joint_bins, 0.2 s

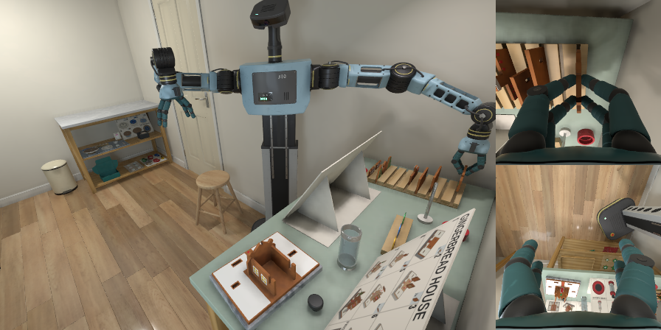R joints 111 81 -87 115 103 -110 -114, 383 -359 363, 0 0 -100, -86 50 0, 112, tips 19 -66 131, 19 66 131, -19 66 131, -19 -66 131. L joints 88 87 -121 44 -65 68 8, 281 739 107, 0 0 -100, 56 83 0, 2, tips 19 9 130, 19 -9 131, -19 -8 131, -19 10 131. Torso joints 809. Base. Camera 1229 119 606, -87 -21 -45, -20 98 -8

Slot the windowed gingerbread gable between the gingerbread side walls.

128 128 128 128 128 128 128 255 128 128 128 128 128 128 128 128 128 128 128 128 130 129 129 129 126 129 129 0 128 128 128 128 128 128 128 128 128 128 128 128 128 128 128 128
